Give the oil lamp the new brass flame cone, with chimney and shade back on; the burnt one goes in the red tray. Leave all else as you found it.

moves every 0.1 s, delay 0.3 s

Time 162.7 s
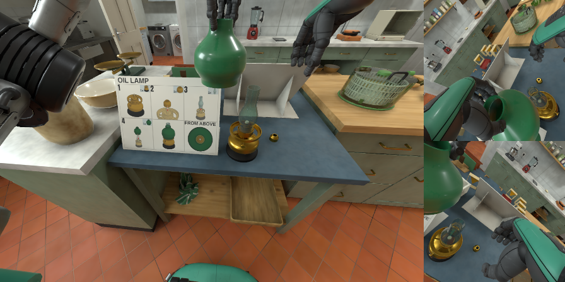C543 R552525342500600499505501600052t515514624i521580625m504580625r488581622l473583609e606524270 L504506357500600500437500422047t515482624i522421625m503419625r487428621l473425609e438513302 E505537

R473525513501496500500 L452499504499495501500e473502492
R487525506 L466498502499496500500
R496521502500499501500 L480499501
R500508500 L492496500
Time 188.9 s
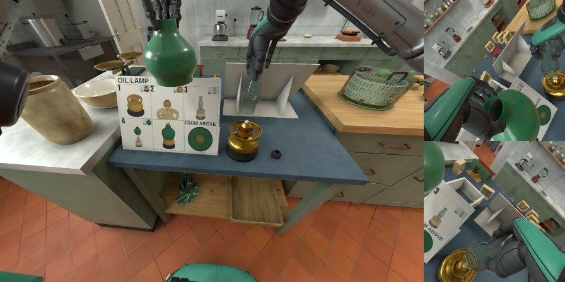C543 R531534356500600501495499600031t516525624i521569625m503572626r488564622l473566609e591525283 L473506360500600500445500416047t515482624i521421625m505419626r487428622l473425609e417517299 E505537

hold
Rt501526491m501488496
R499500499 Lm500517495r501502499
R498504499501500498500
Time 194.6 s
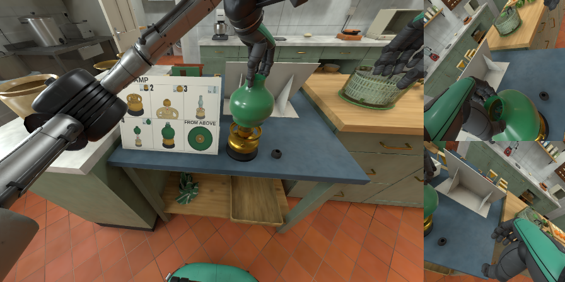C543 R591525322500600500526500597053t515513625i521580626m504580626r488581622l473583609e623527242 L532539352502600500430501429047t515482624i520421625m504419625r488428622l473425609e445531305 E505537

L500507499
L500502499
hold
hold
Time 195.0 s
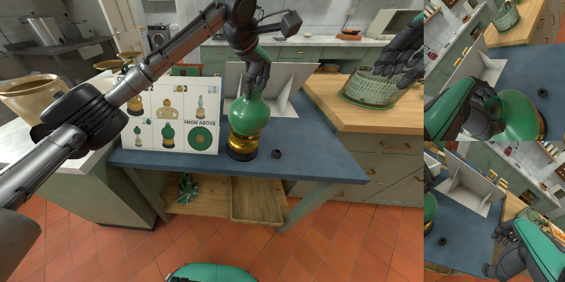C543 R591525322500600500526500597053t515513625i521580626m504580626r488581622l473583609e623527242 L532547352502600500430501429047t515482624i520421625m504419625r488428622l473425609e443536305 E505537

hold
hold
hold
hold
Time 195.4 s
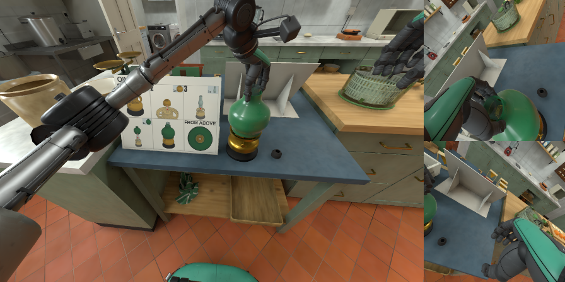C543 R591525322500600500526500597053t515513625i521580626m504580626r488581622l473583609e623527242 L532548352502600500430501429047t515482624i520421625m504419625r488428622l473425609e443536305 E505537

L499498500
L499499500
L499500500
L499501500e498498499
L499503500e497499499
L499504500
L500507499
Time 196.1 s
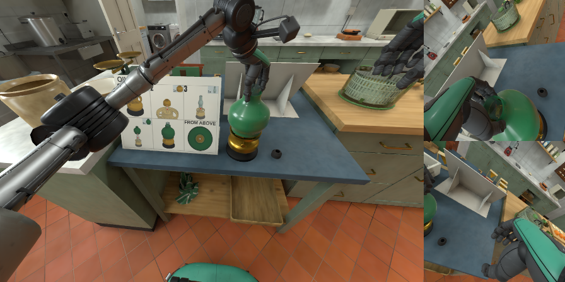C543 R591525322500600500526500597053t515513625i521580626m504580626r488581622l473583609e623527242 L532549352502600500430501429047t515482624i520421625m504419625r488428622l473425609e443536305 E505537

L500505500
L500504500
hold
hold
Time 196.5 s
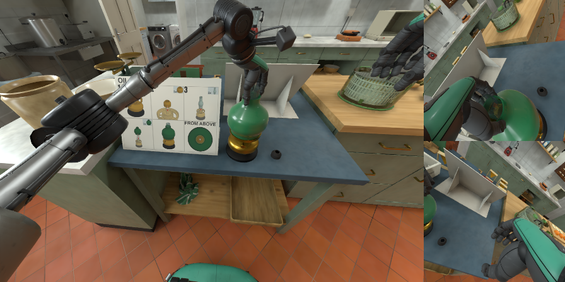C543 R591525322500600500526500597053t515513625i521580626m504580626r488581622l473583609e623527242 L532552353501600500430501429047t515482624i520421625m504419625r488428622l473425609e442537305 E505537

hold
Rt500501500i500499500m500499500r500499500l500499500 L500500499t500479495i500512498m501509498r500501500
R499500500 Lt499500500i500501500m500501500r500501500
R497504501t500501500 Lt500501500i500499500m500499500r500499500l500499500
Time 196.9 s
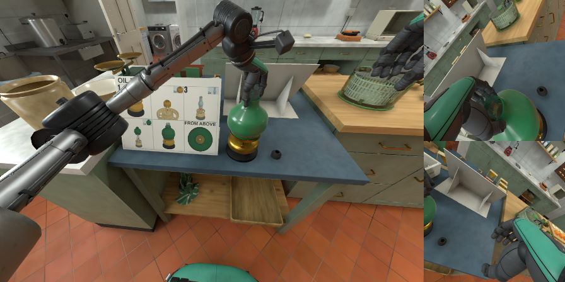C543 R591525322500600500526500597053t515513625i521580626m504580626r488581622l473583609e623527242 L532553353502600500430501429047t515482624i520421625m504419625r488428622l473425609e442538305 E505537

R494511504500499500500 Lt500501500i499498500m500498500r500498500l500498500
R488522509500497500500 L499500500t500501500i499498500m500498500r500497500l500497500
R483532514500496500500 L499499500t500502500i500498500m500498500r500497500l500496500
R478540518500495500500 L499494500t500510500i500492500m500493500r500488500l500490500
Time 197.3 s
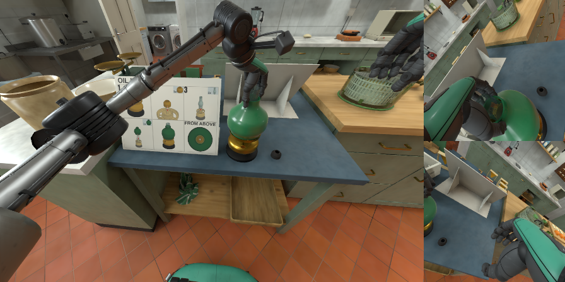C543 R590527323500600500525500597051t515514625i521580626m504580626r488580622l473582609e623528242 L532553353502600500430501429052t515485624i521419626m504418626r487427622l472424609e442538305 E505537

R476545520500494500500 L500486500t500510500i500489500m500491500r500486500l501490500
R475546520500493500500 L500473500t500507500i500493500m500495500l501494500
R476547520500493500500 L499462499t500502500i501500500m501500500
R477547519501494500500 L495455498500499500500i501503500m500503500l500499500
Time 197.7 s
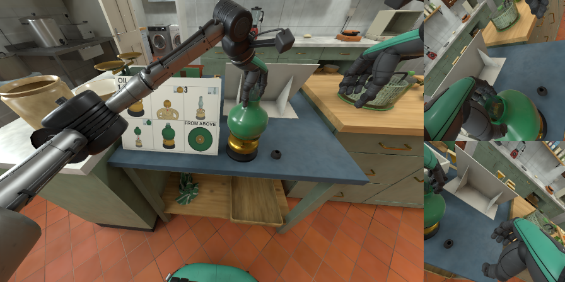C543 R583540329500600500519500598051t515514625i521580626m504580626r488580622l473582609e623531243 L532551353501600500430501429064t515491624i520413626m504412626r487418622l472415609e442538305 E505537

R478548518501495500500 L488456497500498500500i500503500
R480549516500495500500 L474464496500495500500t500499500l499498499
R482551514500496500500 L460474496500492500500e473489498
R485553511501497500500 L450482494500490501500
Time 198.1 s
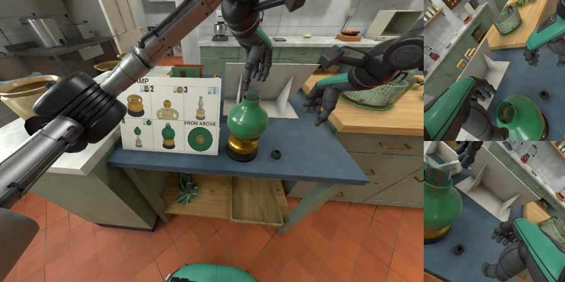C543 R573560337500600500510500599051t515514625i521580626m504580626r488580622l473582609e621536248 L530536352502600500430501428070t515495624i521411626m504411626r487411622l473411609e445531305 E505537

R489554508501497500500 L446484493499490501500l500499500
R494551505 L446486493499490500500
R498545503 L447486493499490500500
R499533501 L447486493499489501500
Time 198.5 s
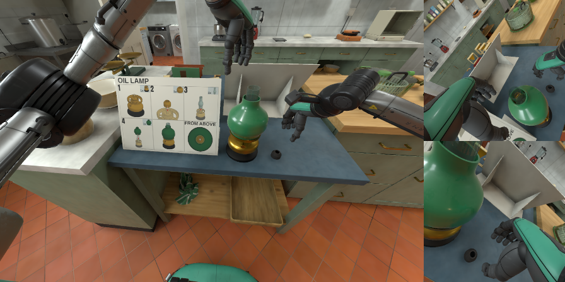C543 R567581342500600500505500600051t515514625i521580626m504580626r488580622l473582609e619543252 L514526351501600501439501421068t515495624i521412626m504412626r487411622l472410608e436526305 E505537

R499521500 L446486493499489501500
R500510500 L445486493500490501500e467496486
L446486493500490501500e466491483
L450486493499490501500e466488480
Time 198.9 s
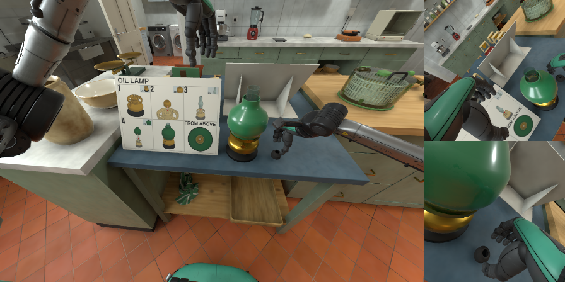C543 R565598344500600500503500600051t515514625i521580626m504580626r488580622l473582609e618549252 L492520348501600500452501413068t515495624i521412626m504412626r487411622l472409609e421526302 E505537

L456489494499491501500e472492482
L468492496499494500500e481496487
Re501496500 L480495498499496500500
L491497499
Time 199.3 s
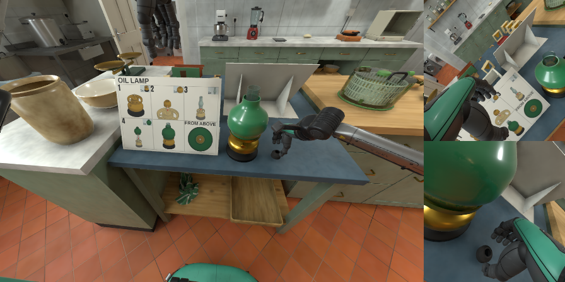C543 R566599344500600500503500600051t515514625i521580626m504580626r488580622l473582609e618550252 L471515346500600500464500407068t515495624i521412626m504412626r487411622l472409609e407523295 E505537

hold
hold
hold
hold
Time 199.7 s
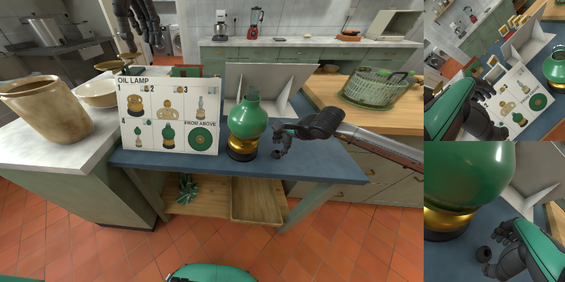C543 R566599344500600500504500600051t515514625i521580626m504580626r488580622l473582609e618549252 L463513345501600500469500405068t515495624i521412626m504412626r487411622l472409609e401522291 E505537

L500500500
L500500500
L500501500
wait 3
R500504500
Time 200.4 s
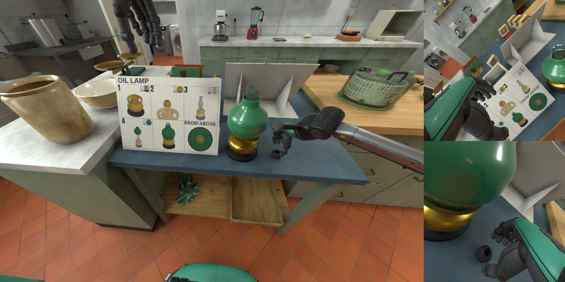C543 R566599344500600500504500600051t515514625i521580626m504580626r488580622l473582609e618549252 L463513345500600499469500405068t515495624i521412626m504412626r487411622l472409609e401522291 E505537

R501510501
R501519501
R501523501t500503500i500497500m500496500r500497500l500498500
R500521501t500505500i500495500m500494500r500495500l500496500
R500515500t500505500i500495500m500494500r500495500l500496500
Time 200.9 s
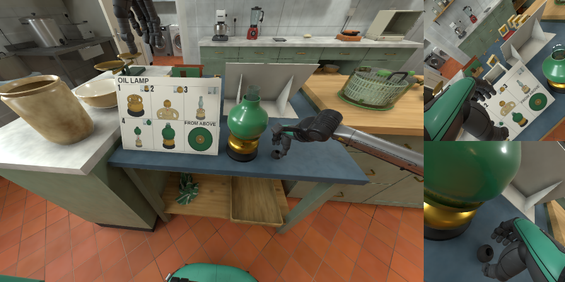C543 R566602344500600500504500600051t515514625i521580626m504580626r488580622l473582609e617550252 L463513345500600499469500405068t515495624i521412626m504412626r487411622l472409609e401522291 E505537

R500507500t500505500i500494500m500494500r500494500l500496500 L500499500
Rt500504500i500494500m500494500r500494500l500496500
Rt500504500i500494500m500494500r500494500l500496500
Rt500501500i500494500m500499500r500494500l500496500
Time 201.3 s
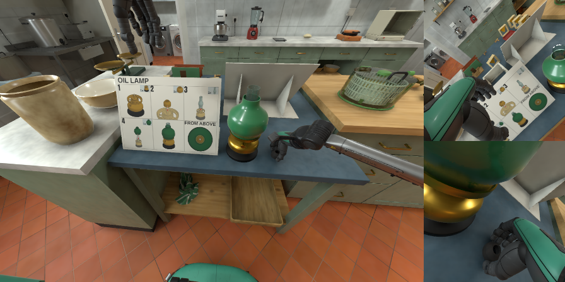C543 R566610344500600500504500600040t515519625i521574626m504573626r488575622l473578609e617552252 L463513345500600499469500405068t515495624i521412626m504412626r487411622l472409609e401522291 E505537

Rt500500499i500494500r500494500l500496500
Rt500505499i499497499m500497499r500494500l500493500
R500499499t501514497i499495498m500495498l500492500
R500494500t501515498
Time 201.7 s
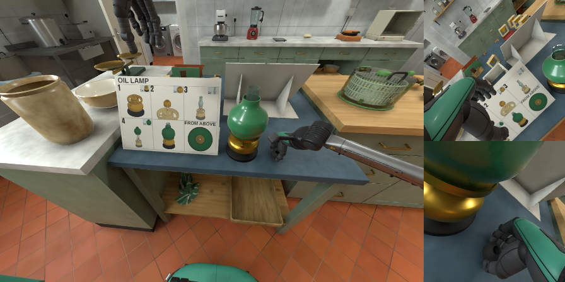C543 R566610344500600500504500600034t515520625i521568626m504570626r488567622l473573609e617553252 L463513345500600499469500405068t515495624i521412626m504412626r487411622l472409609e401522291 E505537

R500486500t501515497i500494498m500495498
R500475500i500492498
R500467499t500514497m500494498
R500459500
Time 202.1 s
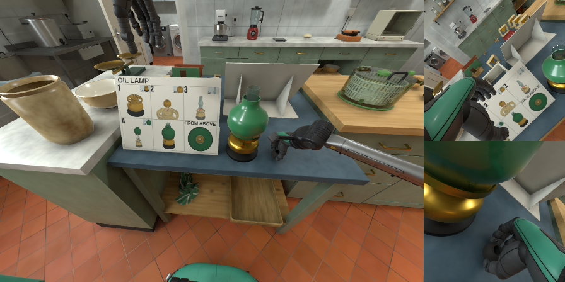C543 R566608344500600500504500600032t516522624i521568625m504569626r488562622l472565609e617552252 L463513345500600499469500405068t515495624i521412626m504412626r487411622l472409609e401522291 E505537

R499454499t500515497
R498448498
R496444496500501500500t501517496i499491498m500493498
R494442494500502500500t501518496i499490498
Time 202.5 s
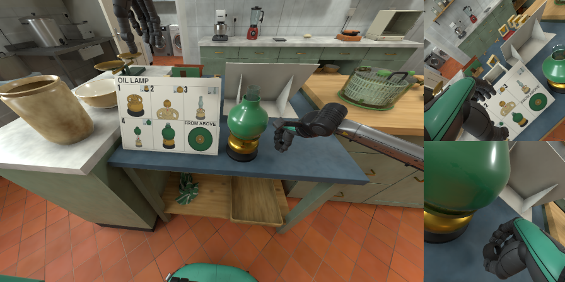C543 R566597344500600500504500600031t515522624i521568625m504569625r488562622l472564609e618549252 L463513345500600499469500405068t515495624i521412626m504412626r487411622l472409609e401522291 E505537

R492442492499502500500t501520495i500489497m500492498
R492442492499502500500
R493442493500503500500
R493442493500503500500i499489497
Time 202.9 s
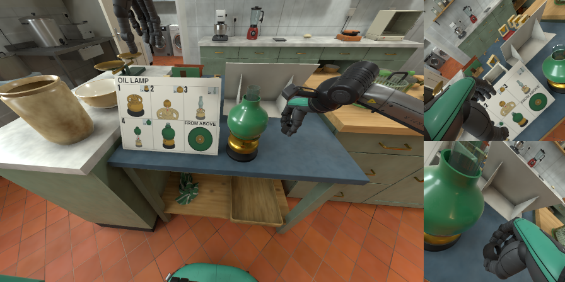C543 R564572342500600501505499600031t515523624i521568626m504569626r488562622l472564609e618543254 L463513345500600499469500405068t515495624i521412626m504412626r487411622l472409609e401522291 E505537

R493442492499502500500
R492442492499502500500
R492443492500502500500
R493446493500502500500
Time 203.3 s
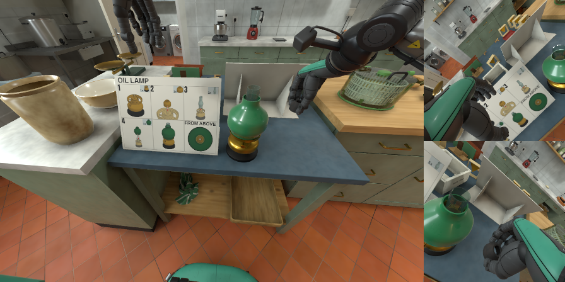C543 R561551340500600501509499600031t515523624i521567625m503569626r488562622l472564609e615536260 L463513345500600499469500405068t515495624i521412626m504412626r487411622l472409609e401522291 E505537

R494452493500502500500
R495465494500502500500e490477507
R496479496e496484501
R498495498500501500500e501492497
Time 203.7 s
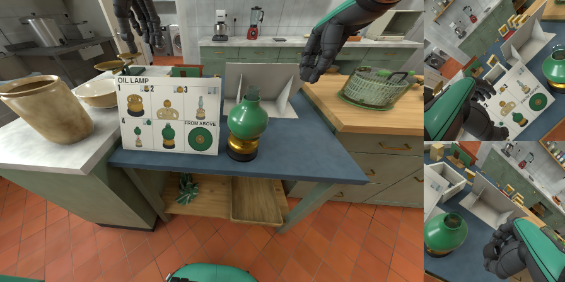C543 R558526337500600500512500599031t515523624i521567625m503569626r488562622l472564609e610526267 L463513345500600499469500405068t515495624i521412626m504412626r487411622l472409609e402522291 E505537

R499506499e504498495
R500508500
hold
hold
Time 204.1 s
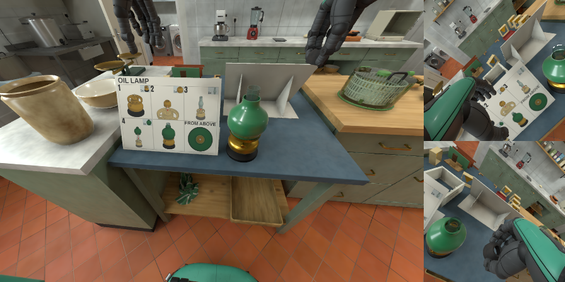C543 R557519335500600500514500599031t515523624i521567625m503569626r488562622l472564609e608520268 L463513345500600499469500405068t515495624i521412626m504412626r487411622l472409609e402522291 E505537

hold
E502500
E517501
E546503
E582505
E613507
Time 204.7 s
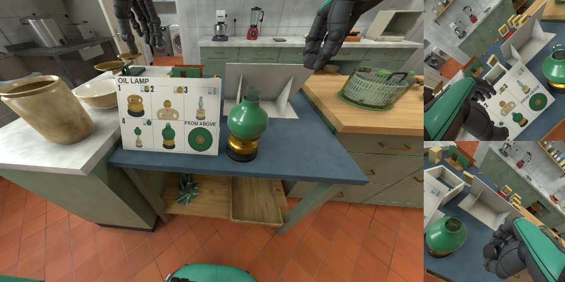C543 R557521335500600500514500599031t515523624i521567625m503569626r488562622l472564609e609520267 L463513345500600499469500405068t515495624i521412626m504412626r487411622l472409609e402522291 E505537

Rt500519495m501492497 E632509
R500500499 E634509
E620508
E591506
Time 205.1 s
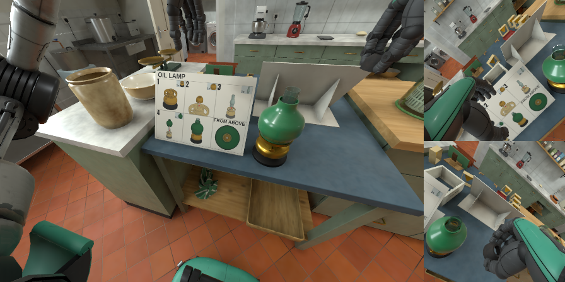C543 R582521317500600500539500592031t515523624i521567625m503569626r488562622l472564609e615520238 L495513351500600499446500416068t515495624i521412626m504412626r487411622l472409609e421522314 E520538

E555503
hold
hold
hold
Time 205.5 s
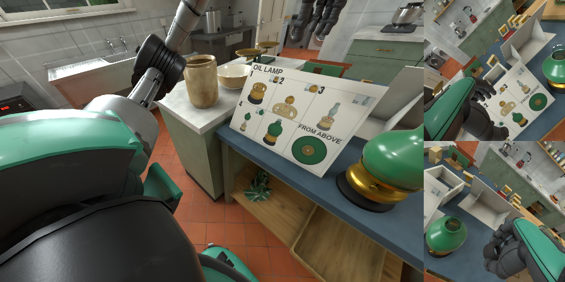C543 R615521264500600500579500561031t515523624i521567625m504569626r488562622l472564609e605520179 L556513337500600499411500454068t515495624i521412626m504412626r487411622l472409609e474522342 E550540

hold
hold
hold
hold
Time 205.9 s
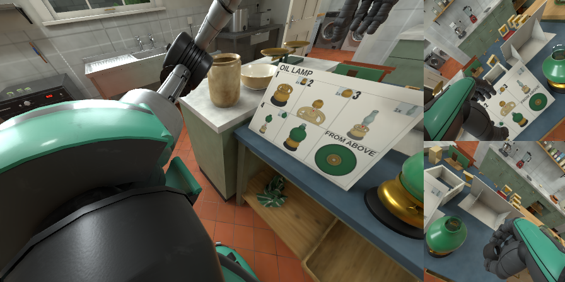C543 R618521254500600500585500553031t515523624i521567625m504569626r488562622l472564609e600520170 L566513332500600499407500462068t515495624i521412626m504412626r487411622l472409609e484522344 E555540

B500502500
B500506500
B500510500
B500514500
B500518500
B500521500
B500525500
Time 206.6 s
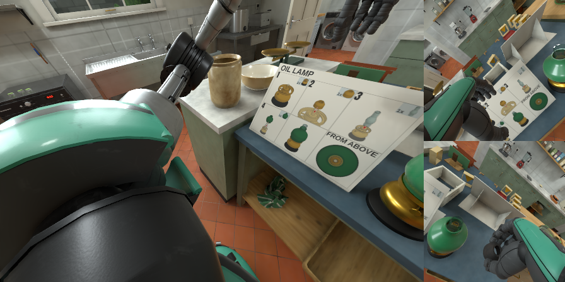C543 R618521254500600500585500553031t515523624i521567625m504569626r488562622l472564609e599520171 L566513331500600500407500462068t515495624i521412626m504412626r487411622l472409609e483522345 E555540

B500529500
B499532500
B499535500
B500539500
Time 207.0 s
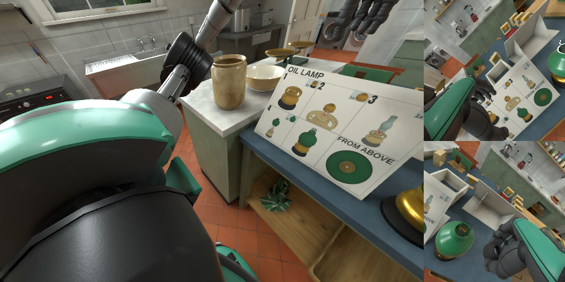C543 R618521254500600500585500553031t515523624i521567625m504569626r488562622l472564609e600520170 L566513332500600500407500462068t515495624i521412626m504412626r487411622l472409609e484522344 E555540

B500543500
B500545501
B499548500
B500551500
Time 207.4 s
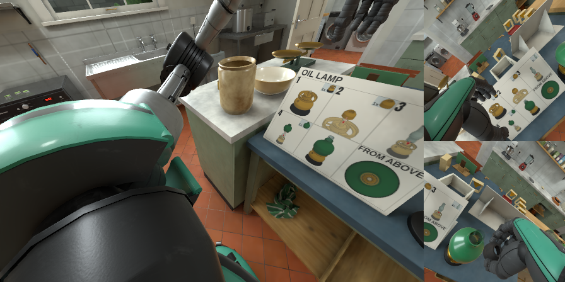C543 R618521254500600500585500553031t515523624i521567625m504569626r488562622l472564609e600520170 L566513332500600500407500462068t515495624i521412626m504412626r487411622l472409609e484522344 E555540

B499554500
B500557501
B499559500
R499499501 B500561500
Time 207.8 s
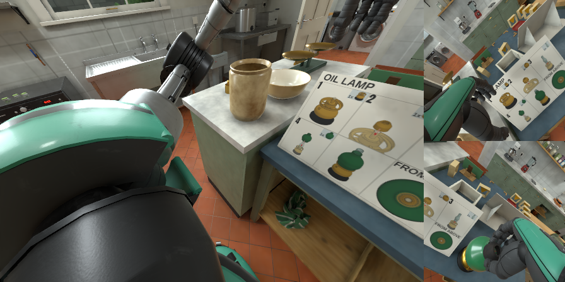C543 R618521254500600500585500553031t515523624i521567625m504569626r488562622l472564609e599520170 L566513332500600500407499462068t515495624i521412626m504412626r487411622l472409609e484522344 E555540

B499563500
B500565500
B500566500
B500567500
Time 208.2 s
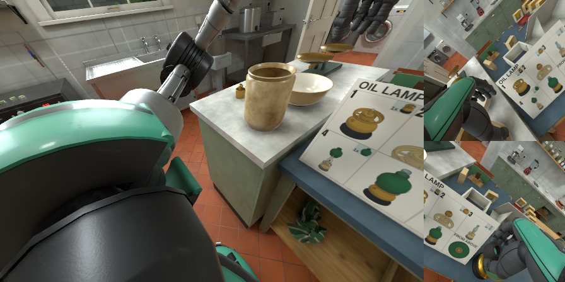C543 R618521254500600500585500553031t515523624i521567625m504569626r488562622l472564609e600520170 L566513332500600499407500462068t515495624i521412626m504412626r487411622l472409609e484522344 E555540

B499569500
B499570500
B499571501
B500571501
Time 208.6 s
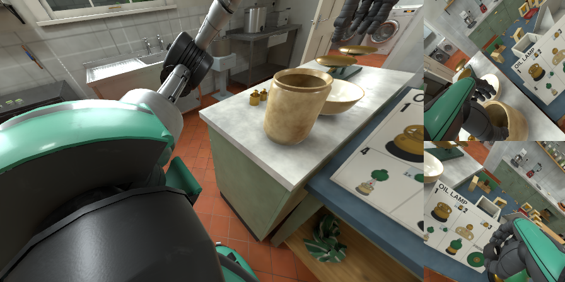C543 R618521254500600500585500553031t515523624i521567625m504569626r488562622l472564609e600520170 L566513332500600499407500462068t515495624i521412626m504412626r487411622l472409609e484522344 E555540

L500500500 B500571500
B500571500
B499572500
B499572500
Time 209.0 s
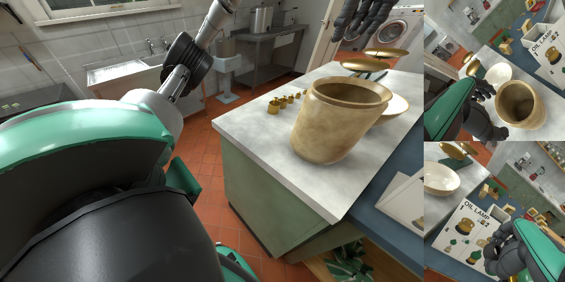C543 R618521254500600500585500553031t515523624i521567625m504569626r488562622l472564609e600520170 L566513332500600499407500462068t515495624i521412626m504412626r487411622l472409609e484522344 E555540

B499571500
B499570500
Rt502519495 B500569500
B500568500
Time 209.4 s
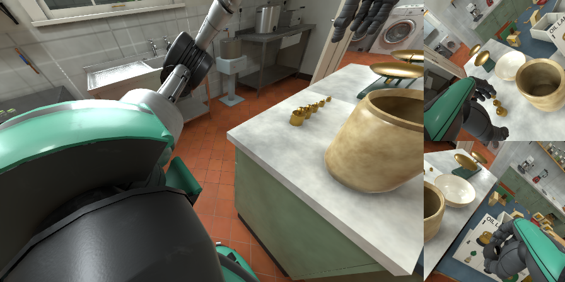C543 R618521254500600500585500553031t515523624i521567625m504569626r488562622l472564609e597520173 L566513331500600499407499462068t515495624i521412626m504412626r487411622l472409609e482522347 E555540

B500566501
B499565501
B499563500
B499561500
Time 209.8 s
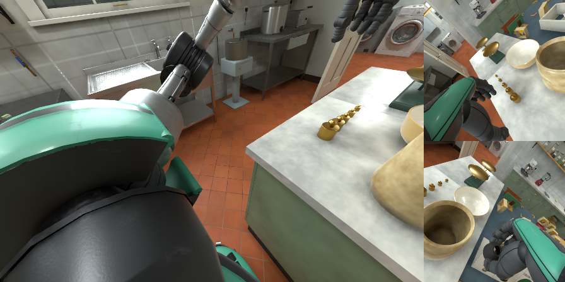C543 R618521254500600500585500553031t515523624i521567625m504569626r488562622l472564609e598520173 L566513331500600499407500462068t515495624i521412626m504412626r487411622l472409609e482522347 E555540

B500559500
B500557500
B500554500
B499551500
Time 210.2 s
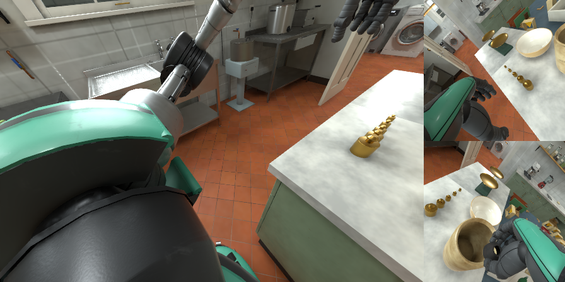C543 R618521254500600500585500553031t515523624i521567625m504569626r488562622l472564609e600520170 L566513331500600499407500462068t515495624i521412626m504412626r487411622l472409609e484522344 E555540

B499549500
B500546500
B500543500
B500540500
